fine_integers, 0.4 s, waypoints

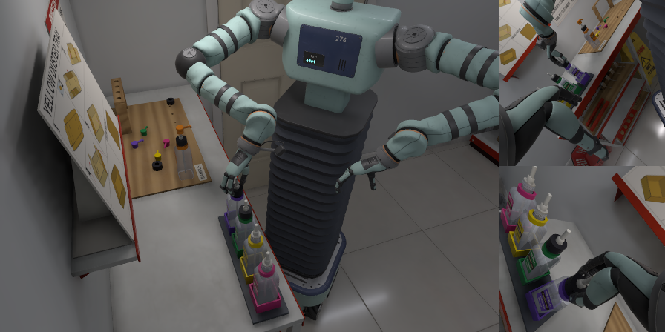R 487 -82 169, 0 -1 -100, 94 -34 0, 26, tips 8 20 104, 19 58 105, 4 58 105. L 337 212 182, 0 0 -100, -50 87 0, 81, tips 13 10 103, 18 -89 104, 3 -90 105. Base. Camera 1122 280 879, -68 -35 -65, -47 89 1
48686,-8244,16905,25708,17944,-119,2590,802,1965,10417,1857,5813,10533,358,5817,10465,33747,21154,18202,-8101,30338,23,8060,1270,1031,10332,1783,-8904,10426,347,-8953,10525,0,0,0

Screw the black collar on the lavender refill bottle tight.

48695,-8259,16939,25746,17870,-110,3122,818,1619,10441,1862,6126,10559,364,6159,10534,33728,21120,18215,-8099,30328,40,8060,1270,1031,10332,1784,-8903,10426,347,-8953,10525,8,10,-1
